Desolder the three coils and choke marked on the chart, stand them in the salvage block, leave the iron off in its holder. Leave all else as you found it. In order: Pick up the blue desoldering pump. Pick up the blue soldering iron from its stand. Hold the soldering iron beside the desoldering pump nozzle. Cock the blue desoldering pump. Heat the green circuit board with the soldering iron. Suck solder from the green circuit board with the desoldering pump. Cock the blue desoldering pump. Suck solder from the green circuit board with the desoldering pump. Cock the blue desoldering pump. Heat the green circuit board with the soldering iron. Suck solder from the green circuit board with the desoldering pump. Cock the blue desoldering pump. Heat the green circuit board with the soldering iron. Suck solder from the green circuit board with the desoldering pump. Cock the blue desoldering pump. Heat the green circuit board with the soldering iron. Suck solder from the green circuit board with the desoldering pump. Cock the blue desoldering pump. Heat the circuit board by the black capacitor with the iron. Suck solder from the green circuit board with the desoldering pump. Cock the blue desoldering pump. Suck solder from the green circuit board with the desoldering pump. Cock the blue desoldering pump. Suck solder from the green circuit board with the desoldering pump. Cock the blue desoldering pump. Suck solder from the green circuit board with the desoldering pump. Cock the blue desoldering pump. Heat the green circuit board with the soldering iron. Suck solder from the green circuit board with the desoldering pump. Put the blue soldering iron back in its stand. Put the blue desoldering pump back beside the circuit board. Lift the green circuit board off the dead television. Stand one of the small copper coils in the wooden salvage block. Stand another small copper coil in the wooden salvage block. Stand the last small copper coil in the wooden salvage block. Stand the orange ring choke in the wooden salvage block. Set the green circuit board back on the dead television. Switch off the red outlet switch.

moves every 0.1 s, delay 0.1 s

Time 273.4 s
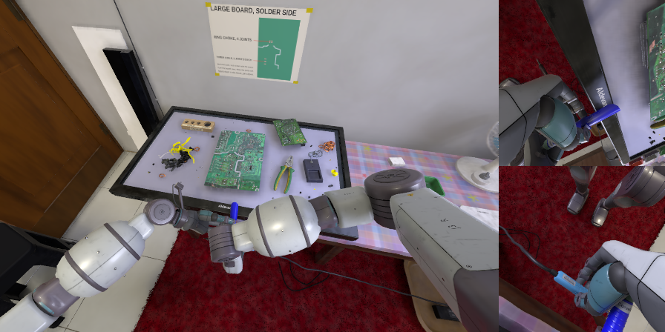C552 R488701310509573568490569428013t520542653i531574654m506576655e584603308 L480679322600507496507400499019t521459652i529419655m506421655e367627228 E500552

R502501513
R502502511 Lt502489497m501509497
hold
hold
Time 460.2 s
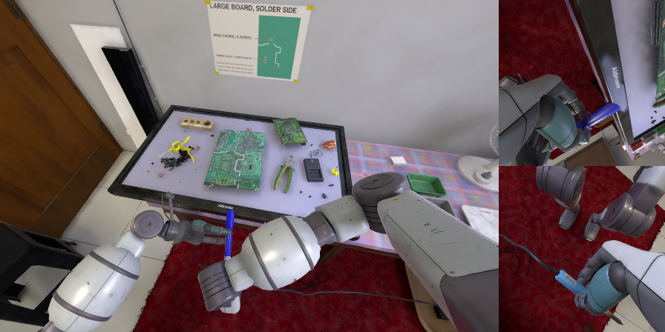C552 R487699284510576565489565425012t519542653i529575654m505576655e579605308 L479674309600500492499400493019t521461652i530421654m506423655e382638204 E500552

R501500520 L501510500
L500504500
hold
hold
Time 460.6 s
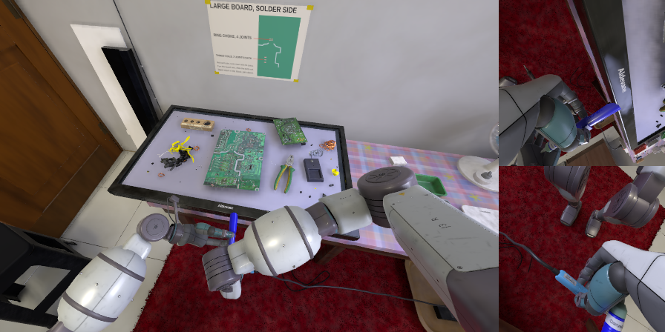C552 R488699291510576564489565425012t519542653i529575654m505576655e580603309 L480678309600500492500400493019t521461653i530421654m506424655e382638204 E500552

hold
hold
hold
hold
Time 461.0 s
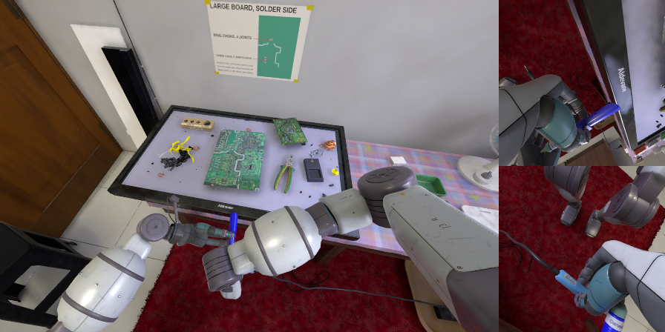C552 R488699291509576564489565425012t519542653i529575654m505576655e580603309 L480678309600500492500400493019t521461653i530421654m506424655e382638204 E500552

R500499508 L500501502499499500500
R500500516 L499502504498499501500
R500500520 L499502506497499501500
R500500518 L499501506497500502500
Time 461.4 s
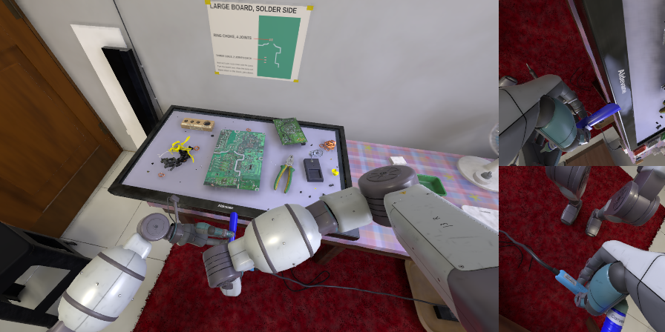C552 R488699295510576564489565425012t519542653i529575654m505576655e581602310 L480678310600501493501400495019t521461653i530421654m506424654e383639206 E500552

R501499515 L500500506498500501500
R501500513 L501499508
R501500513 L501499510t500487497i500508497
R500500517 L501498513
